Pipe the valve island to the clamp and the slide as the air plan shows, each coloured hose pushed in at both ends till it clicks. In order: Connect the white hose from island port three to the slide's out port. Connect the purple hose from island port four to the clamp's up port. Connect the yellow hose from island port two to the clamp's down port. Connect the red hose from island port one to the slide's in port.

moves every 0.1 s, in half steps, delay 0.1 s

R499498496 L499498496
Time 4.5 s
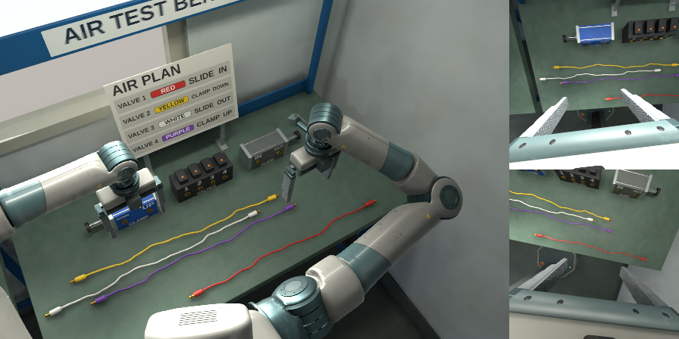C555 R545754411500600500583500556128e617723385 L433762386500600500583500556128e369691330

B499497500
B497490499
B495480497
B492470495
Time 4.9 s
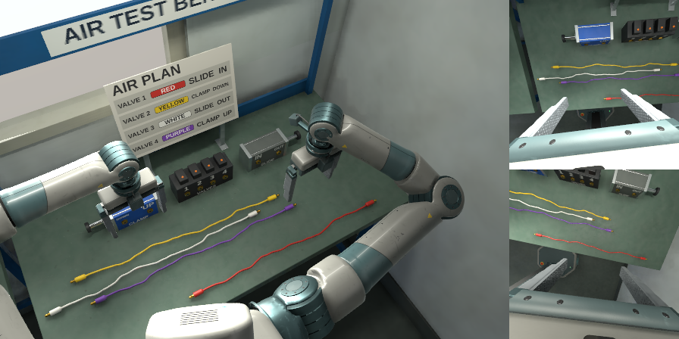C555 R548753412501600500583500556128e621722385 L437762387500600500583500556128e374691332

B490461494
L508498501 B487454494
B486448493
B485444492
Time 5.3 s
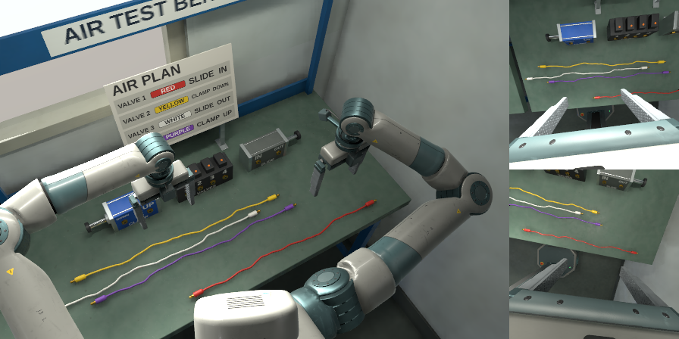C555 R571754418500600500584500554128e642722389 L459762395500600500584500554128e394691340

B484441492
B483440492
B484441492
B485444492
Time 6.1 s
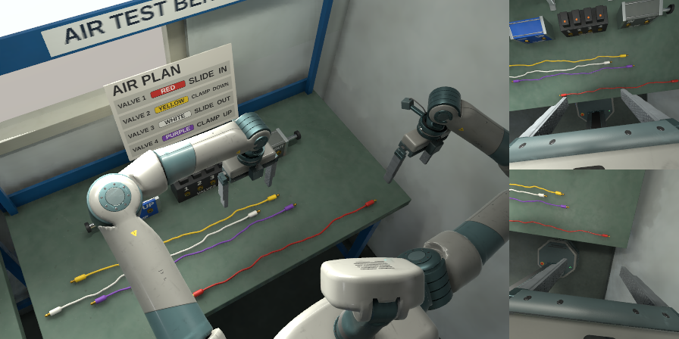C555 R622754428500600500586501550128e691724398 L509762411500600500586500551128e440691359

B495480497
B497490499
hold
hold
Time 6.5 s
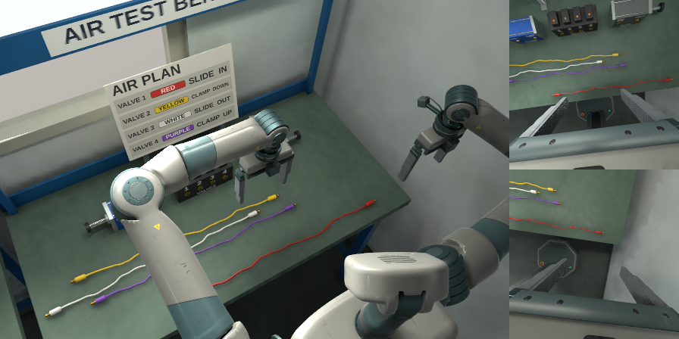C555 R628754430500600500587500550128e697724399 L515762413500600500587500550128e446691361

hold
hold
hold
R493504497500502500500e491512511 L490502493500498500500
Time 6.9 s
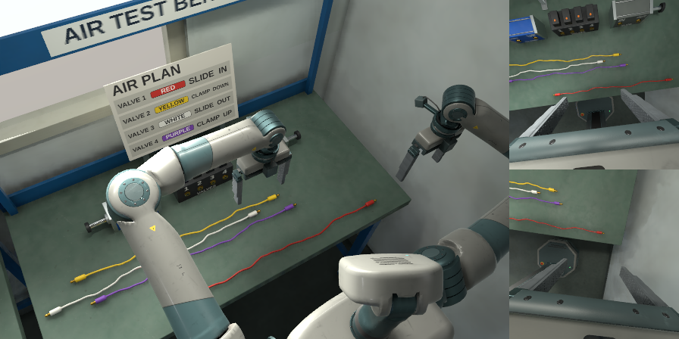C555 R627754430500600500587500550128e697723398 L514762413500600500587500550128e446691361

R479506498501504502500e485518523 L473504487500496500500e491504494
R469508498e480522530 L460508482500494500500e473508483
R460510499503506500492e475524538 L452510478503494500492
R441520501503510500500e458528555 L428516468503490500500
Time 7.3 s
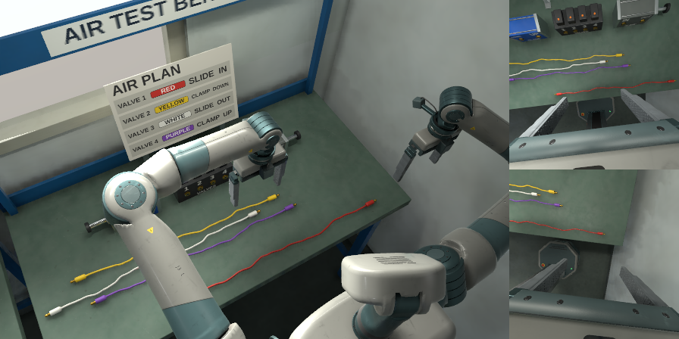C555 R623755430499600500588500548123e694726402 L509764411500600500585500553120e442692358

R422530502503516500492e445536567 L405524458503484500495
R408536503503518500500e432542577 L385532450501480502500
R404538503503520500495e431534572 L378532448502480503495
R402538502504520502500e433518564 L378532448502480503500
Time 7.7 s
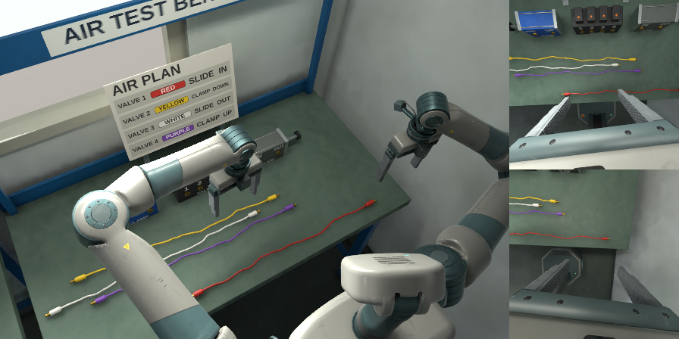C555 R609762431500600502592500539110e683732414 L491769404499600502579500561110e428695346

R405538502504520502494e434508558 L380532447502480503494
R405538502504520502500e432502557 L381534448502480503500
R406540504502520503494e432498552 L381534448502478503494
R405542505504522502500e430490551 L381536448502478503500
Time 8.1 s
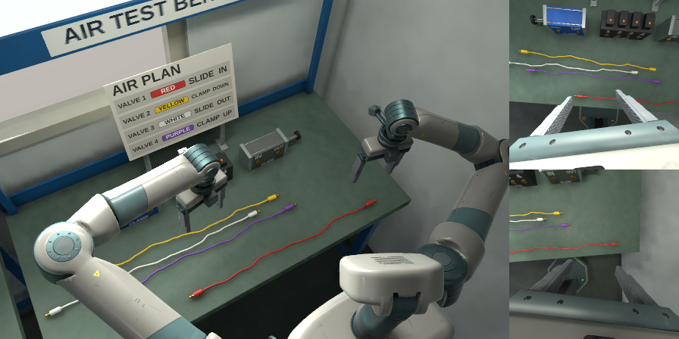C555 R592769432499600504596500527098e671733424 L470775395497600503571500570098e415699330

R405542505504522502494e425494550 L379534449502476503494
R406542504504524502500e425494547 L380536447502476503500
R406542504504524502493e417500546 L378536448502476503493
R406542504507524503500e415502542 L381538448502476503500
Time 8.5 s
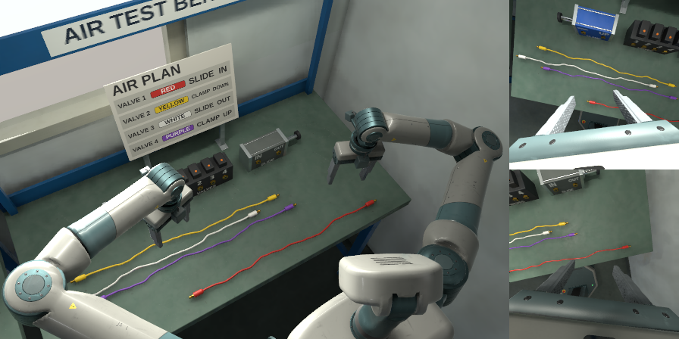C555 R576777433500600506599500512085e658731433 L448782386495600504560500580085e405705312

R406544504507524503493 L381538448501474504493
R409546504506526501500 L381542448502474506500
R409548504504526502492 L382540450502472506492
R409550504506528501500e405510529 L383542451502472506500
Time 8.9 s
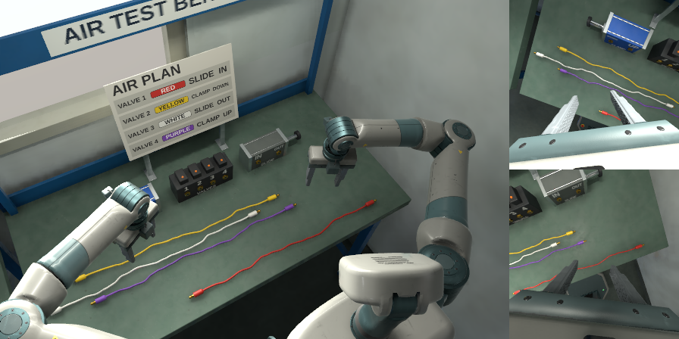C555 R559785434501600509600499497070e641735439 L427789378492600504547500588070e400710296

R409552504506528501491e406506524 L385542450502470506491e487530428
R411550507507530500500 L385544450502470506500e490524435
R412552505506532501491 L385546450502468506491
R415556505506534501500 L385550450502466506500
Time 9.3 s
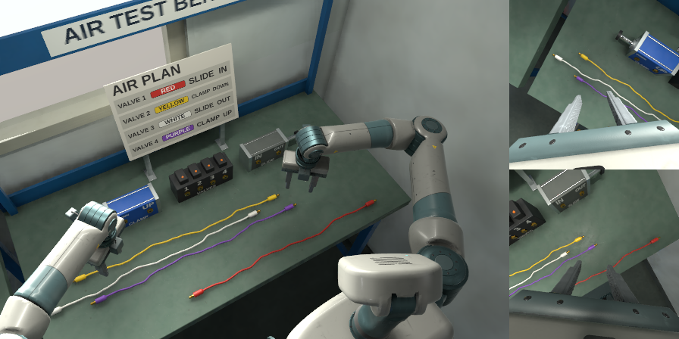C555 R543795436503599511598499478052e624737443 L406797369489599504530500596052e398715284

R415558505507536500488 L388552451501462509488
R418562506507538500500 L388554451501460509500
R419564504509540499494 L393556452501458509494
R426566504509544499500 L398556455501456509500e499522488
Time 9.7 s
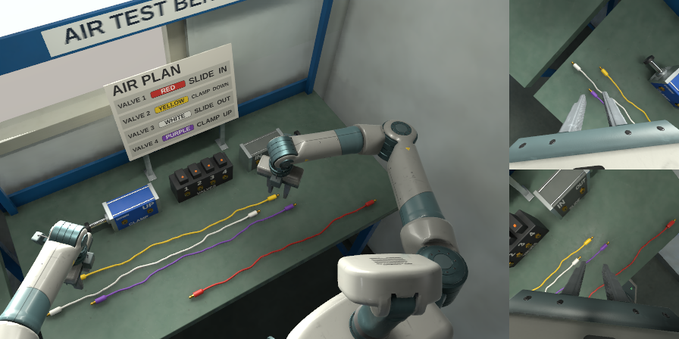C555 R530804437507599514591499459034e611742444 L389806362485599501509500600034e397719278

R434564504508544497500 L408558458500456510500e500518503
R444564504508546497500 L421556463500456510500
R454562504508544497500 L435556468497454510500
R464560501508544497500 L448554473497454510500
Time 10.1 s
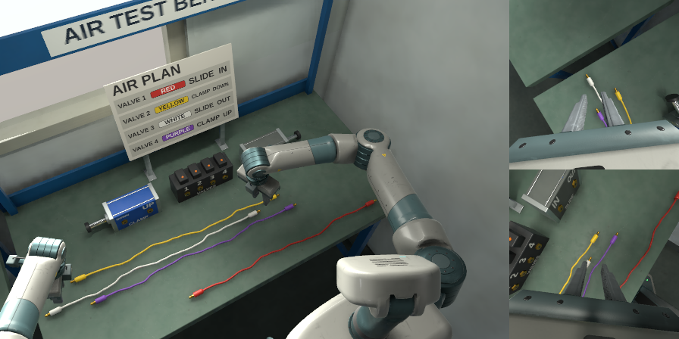C555 R518816437514598515577499436034e594749442 L372817355481598496482500598034e397723276

R473558500505542496500e446530480 L460552479499456508500
R484550499505538496500e458512486 L477546485499462508500
R493538500503532498500e467498492 L486534491499470506500
R499526498504522499500e479496495 L495524494499478506500
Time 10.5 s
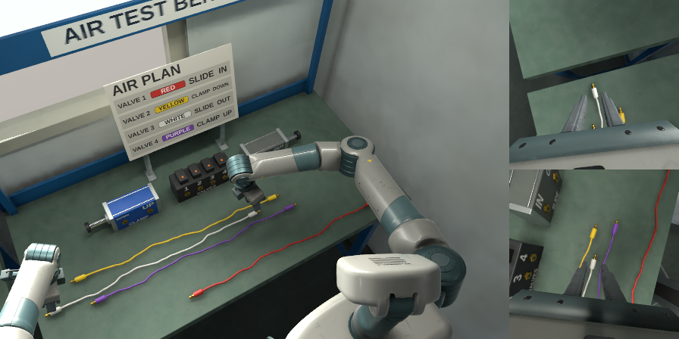C555 R513826438520597514558499419034e584754439 L365826351478597490457500590034e397727280

R502514499503514500500 L499512496500486503500
L503506498500492503500
R504502499500504500500
hold
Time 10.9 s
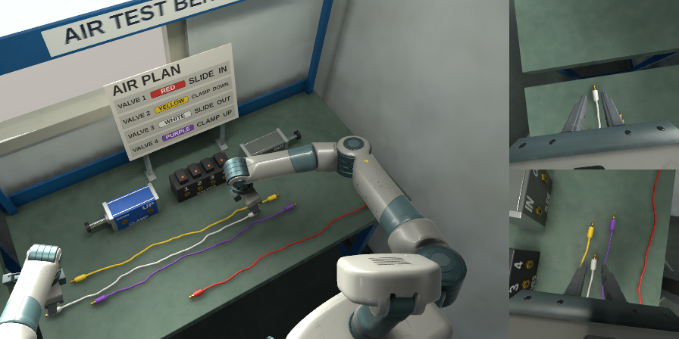C555 R512829438522597513551500414034e582754438 L364829351477597487449500586034e397728283

hold
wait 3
R503496498 L504494499
R505496496
L504494499
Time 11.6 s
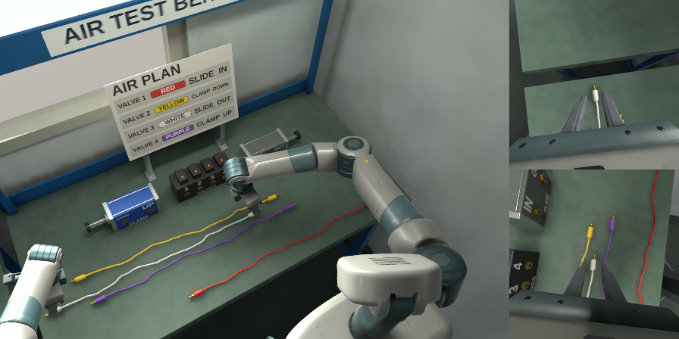C555 R513829438522597513551500414034e582754438 L365829351477597487450500586034e397728283

hold
hold
hold
R501532502500500500492 L503532500
R501562502 L501564502
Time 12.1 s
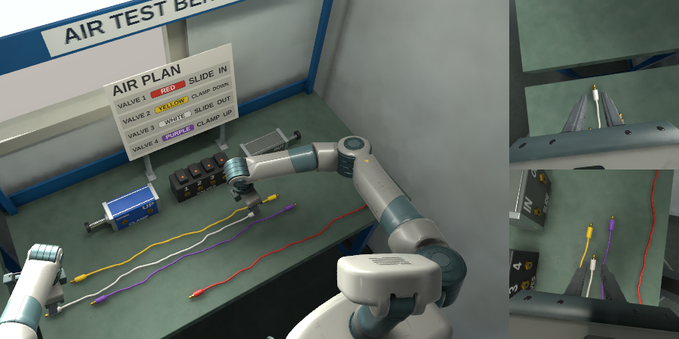C555 R513829437522597513550500414034e582755438 L365829351477597487450500586034e397729283

R503574500 L501574502
R501558502 L500558503
R502538499 L503536500500500500500
R503524498 L503522498
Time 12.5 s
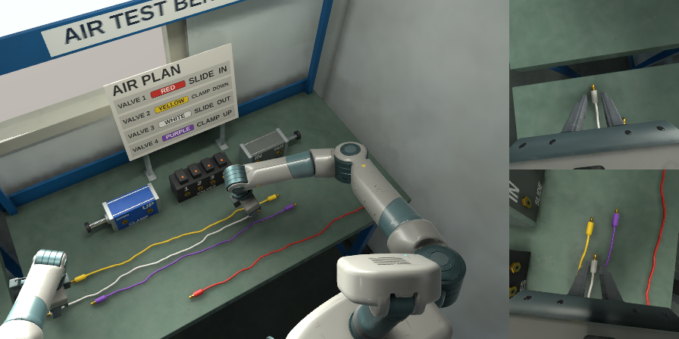C555 R513840438523597513550500414026e581759436 L364840352478597487450500586034e398733287

R503512498 L504510499
hold
hold
R502500499500500500474 L502498499500500500466
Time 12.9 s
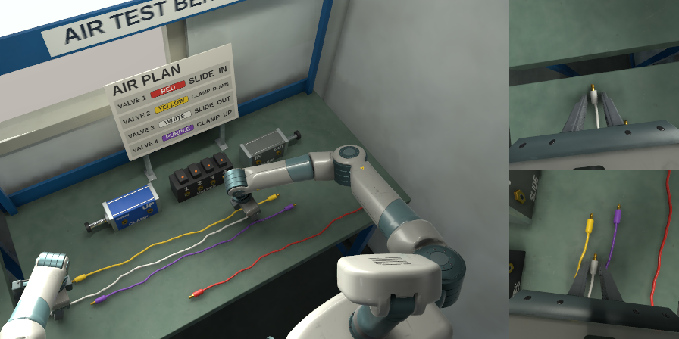C555 R513843438522597513550500414026e581761435 L365843351478597487449500586034e398735288

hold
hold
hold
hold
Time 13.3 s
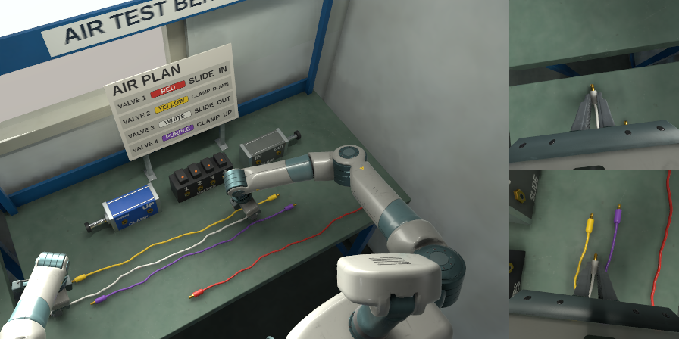C555 R512843438522597513550500414014e581761435 L364843351478597487450500586014e398735288

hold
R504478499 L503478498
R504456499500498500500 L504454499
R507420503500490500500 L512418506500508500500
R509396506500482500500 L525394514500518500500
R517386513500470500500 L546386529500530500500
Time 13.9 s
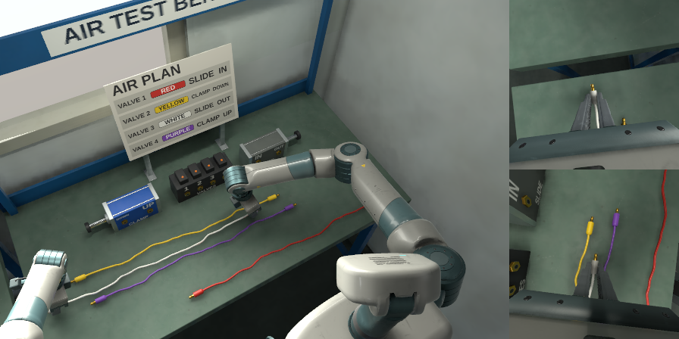C555 R513837438522597514552500415015e582758437 L365837352478597487450500587014e398732286

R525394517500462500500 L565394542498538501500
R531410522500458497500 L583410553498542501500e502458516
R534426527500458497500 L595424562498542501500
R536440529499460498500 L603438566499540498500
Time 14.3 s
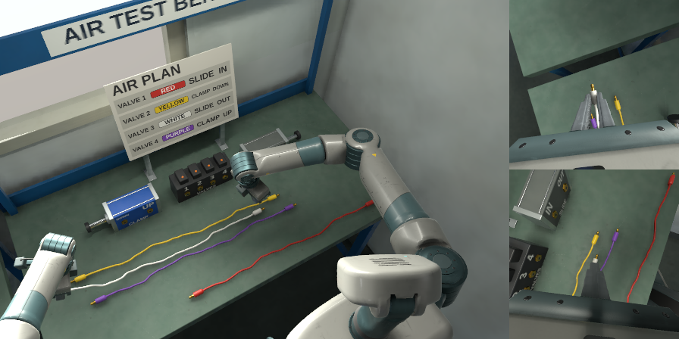C555 R517817441518596519571500430000e589744442 L376817359474596493473500596014e398723284

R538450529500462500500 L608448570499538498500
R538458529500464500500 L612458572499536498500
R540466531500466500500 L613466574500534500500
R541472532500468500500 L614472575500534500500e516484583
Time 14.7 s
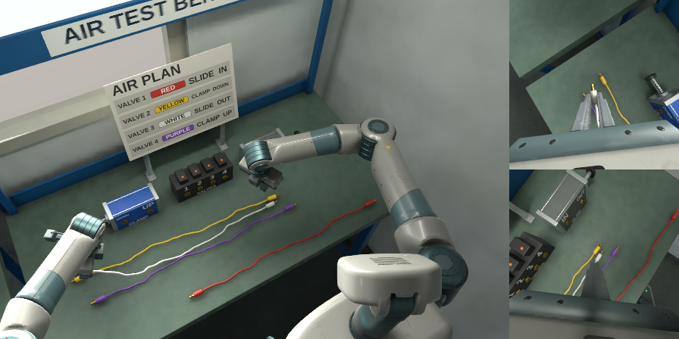C555 R522809446514596522584500446000e597739444 L392809370473596498493500600014e398720291

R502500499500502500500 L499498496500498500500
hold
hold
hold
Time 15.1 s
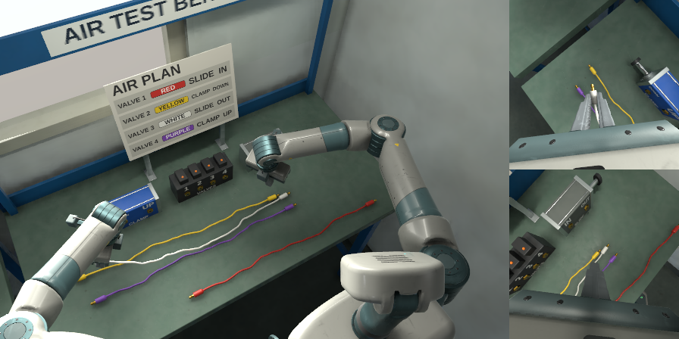C555 R524808448512597523587501451000e599738444 L399807375473596499499501600014e399719294

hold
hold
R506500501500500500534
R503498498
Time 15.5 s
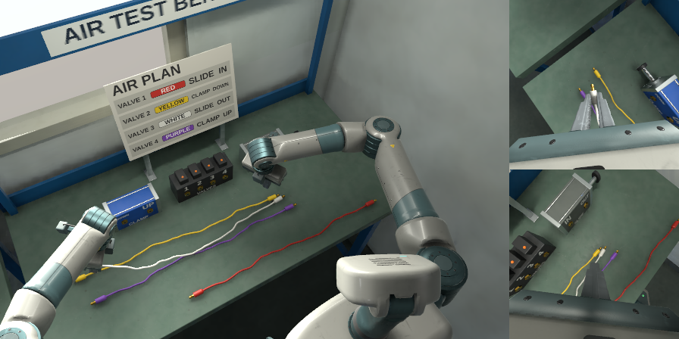C555 R524808447513596523586500450000e599738444 L397808373473596499498501600014e399719294

hold
hold
L502498499
hold
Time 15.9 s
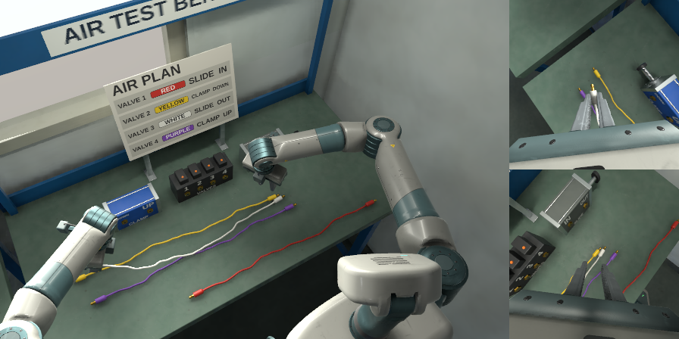C555 R523808447513596523587500450034e599738444 L397808373473596499497501600014e399719293

hold
hold
R515508507500506500500
R528518514498516501500
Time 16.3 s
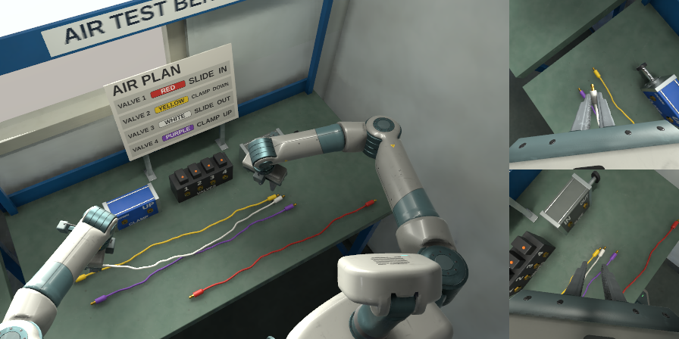C555 R523808447513596523586500450034e599738444 L397808373473596499497501600014e399719293

R544536523498526501500
R549548526500534503500
R546562523501538502500
R539568519500538500500
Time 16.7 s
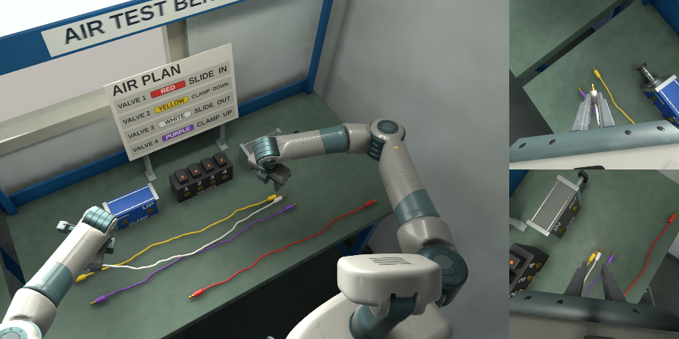C555 R530815451516597520577500436034e605743444 L397808373473596499497501600014e399719293

R528566512500534500500
R518558504500528500500
R510544500500520500500
R504530499500514500500
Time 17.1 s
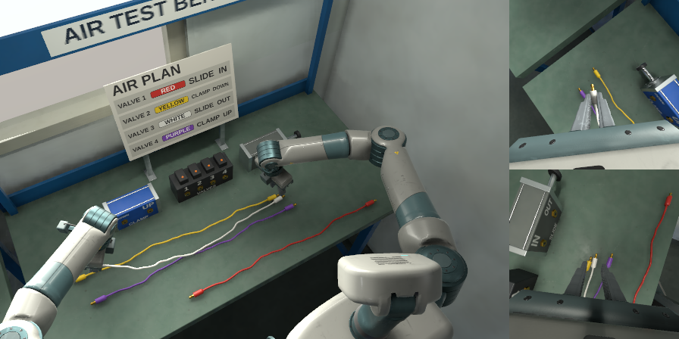C555 R534825453520597516564500423034e606748443 L397808373473596499497501600014e399719293

R502516499
R502508499501504502500
hold
hold
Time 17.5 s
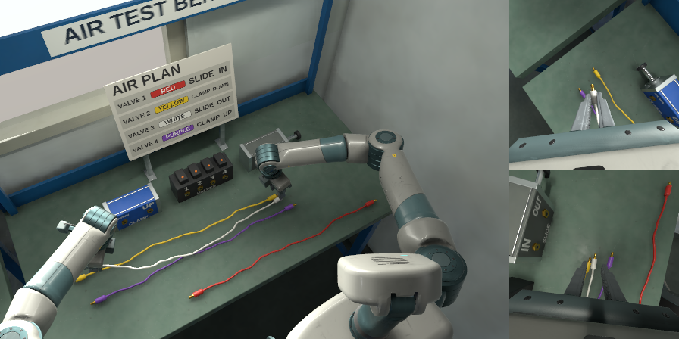C555 R535829453521597515559500419034e605751442 L397808373473596499497501600014e399719293

hold
R491498491 L489498491
R477498482500502500500 L474498482
R460498469 L453500470
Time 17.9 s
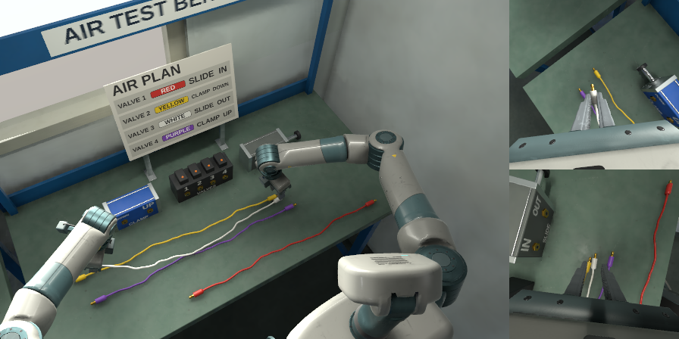C555 R534829453520597515559500419034e605751442 L396808373473596499497501600014e399719293

R449498460500504500500 L440502462
R440498455500504500500 L430502455
R440498455500504500500 L428502456
R445498458500504500500 L433502459
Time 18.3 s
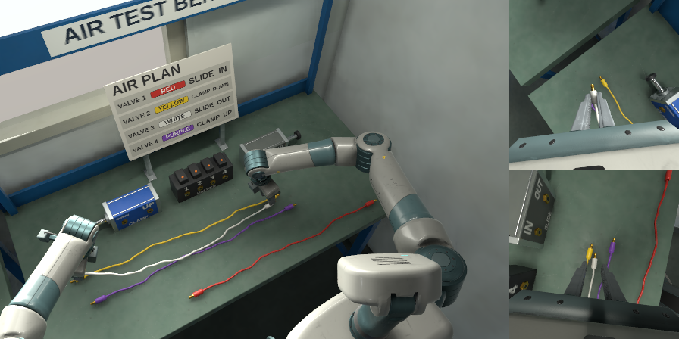C555 R523829445521597515557500418034e593753441 L383809365474596499498501600014e398721283

R453498465 L444502464
R463498473 L458500473
R476498480 L470498480
R486498488500502500500 L485496489
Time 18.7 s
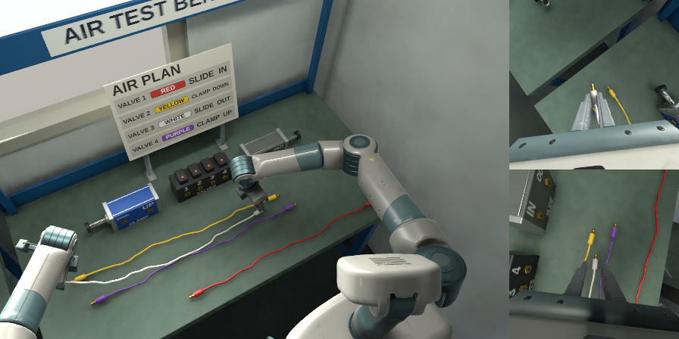C555 R516829440522597514556500417034e587753439 L375809361473596499498501600014e397722279

L495496494
hold
hold
L502498499
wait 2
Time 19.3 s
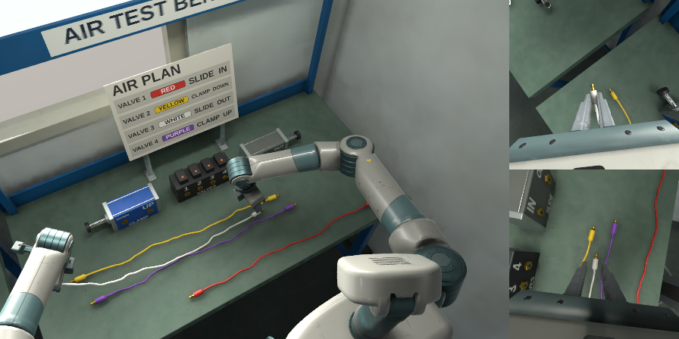C555 R514829439522597514555500417034e584754439 L373809360473596499497501600014e397722278

hold
R506530498501498502492
R508560497
R508572497500498500500
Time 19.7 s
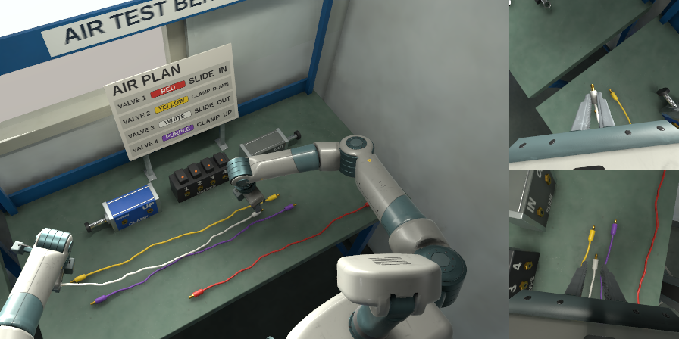C555 R515832439521597515556500417026e585756438 L373809359473596499497501600014e397722278

R504556499
R503538500
R503526498 L503496498
hold
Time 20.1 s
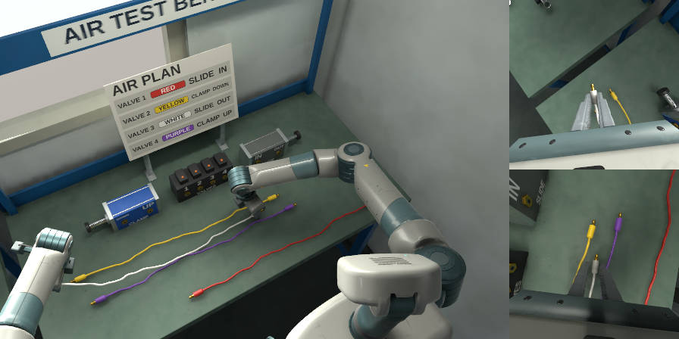C555 R515842439522597514556500417026e584760437 L373809360473596499497501600014e397722278

hold
hold
R502498499501498502474
hold
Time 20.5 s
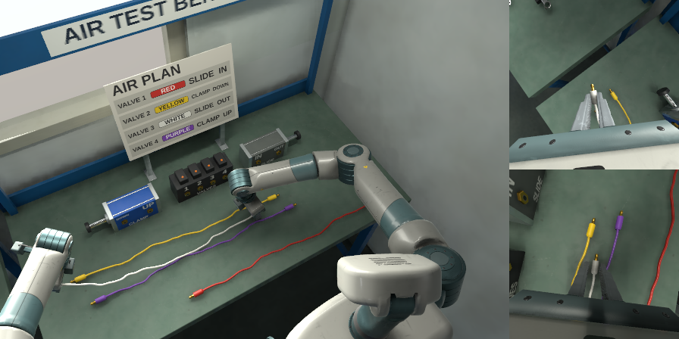C555 R515843439522597514556500417026e584761436 L373809359473596499497501600014e397722278

R503498500500500500500
hold
hold
hold
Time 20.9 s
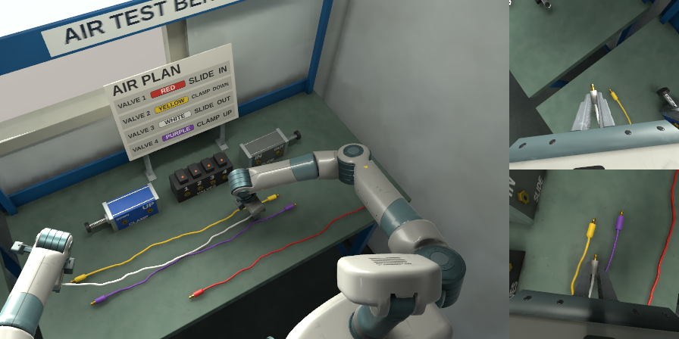C555 R515843439522597515556500417014e584761436 L373809359473596499497501600014e397722278

R502480499
R503456498500498500500 L504496499500502500500e500494507
R506420501500492500500 L514494505500506500500
R511396505500482500500 L524490512500514500500
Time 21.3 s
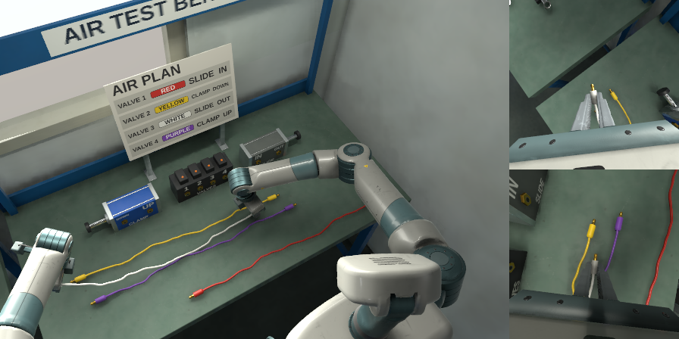C555 R515839439521597515557500418014e585757438 L373809359473596499498501600014e397721278

R518386511500470500500 L546488526501522502500
R526392518500462500500 L565486539501528502500
R532406524499456498500 L589488554500530500500
R537420527499456498500 L603488564500532500500e503492559
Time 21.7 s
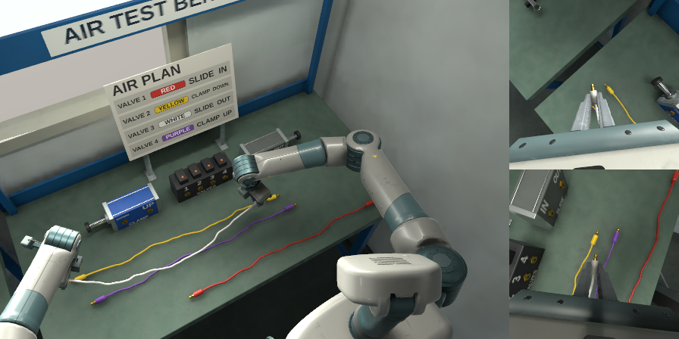C555 R518820441518597519571501430014e591745442 L381808364473596503511500599014e397721281

R540434531499458498500 L612492569500530500500e507486574
R541448532502460499500 L616492571500530500500
R541460532502462499500 L617494573500526497500
R541468532502464499500 L617496573500526497500
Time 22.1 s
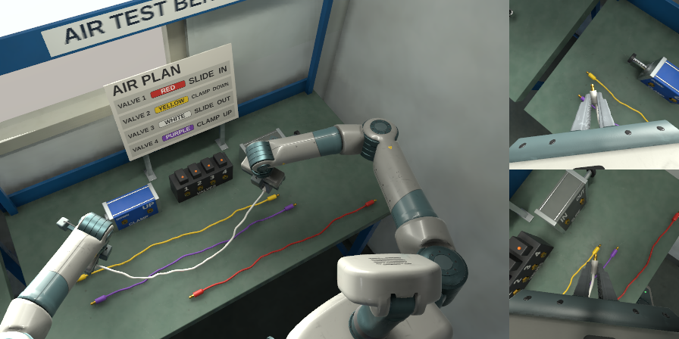C555 R524809447513596523587500450014e601738444 L400807377473596507529501596014e399718294

R539476533500468500500 L616498574502524499500
R539482536500468500500 L616500574500524500500
R539488536500468500500 L616500574500522500500e531496604
R539494536500468500500 L615502577500522500500
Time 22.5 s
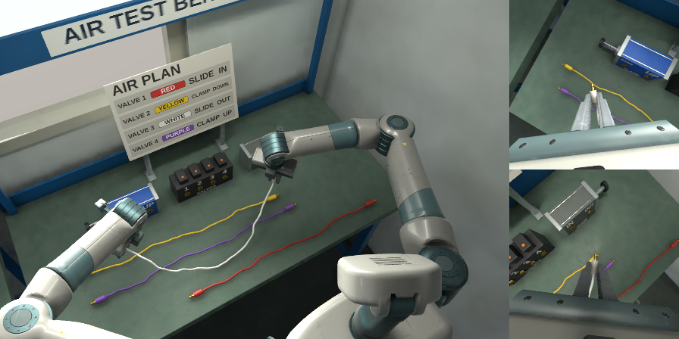C555 R531805453508596525595500469014e611735445 L420807390475596511543501590014e403718310

R537498535500470500500 L615504577502522499500
R536502536500470500500 L614506578502522499500
R534506537500470500500 L611510578502522499500
R533510538501468502500 L609514579500522500500
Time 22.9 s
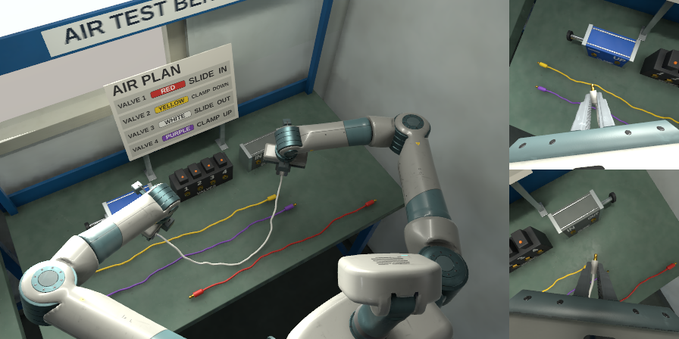C555 R537805460503596526599500488014e621734444 L440808404477596514555501584014e411719329

R532516541501468502500 L608516580502524499500e564512602
R531522542503468500500 L607518583502524499500
R529528543503466500500 L604522582503524500500
R527532544503466500500 L601526585503524500500
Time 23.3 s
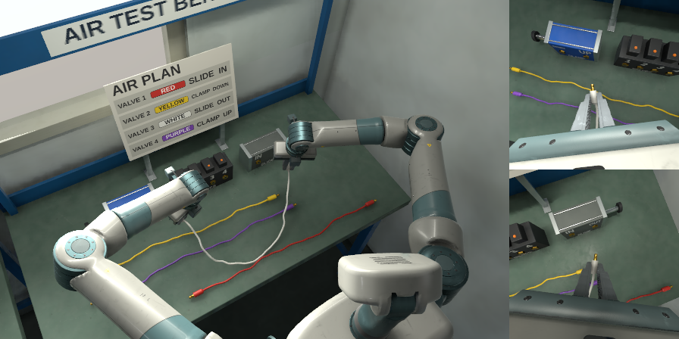C555 R543809467498596527600500508014e630735442 L459811419479596517566501575014e422721346

R522538548500464500500 L596532588503526500500
R519546550500462500500 L592538589502528499500
R512558553500458500500 L580548590502530499500
R506564555503458500500 L569558588502530499500
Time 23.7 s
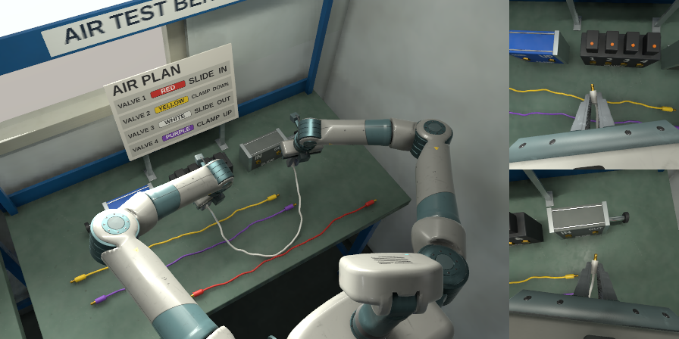C555 R547816476492596525595500530014e635738441 L476817435482596520577501564014e436728360

R498566551503464500500 L548560579503526500500
R493562545503472500500 L528558566503520500500
R490554534501484502500 L509550546503512500500
R489542525 L498542531
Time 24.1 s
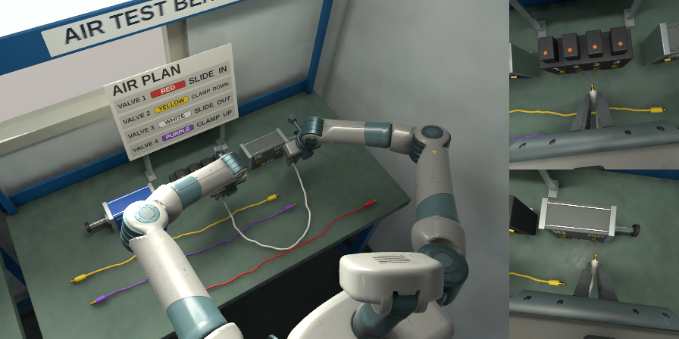C555 R547827485487596524588500548014e634742441 L484827447485596522585501553014e445734367

R492528516 L493528517
R491516509 L493516510
L495508504
R497500500
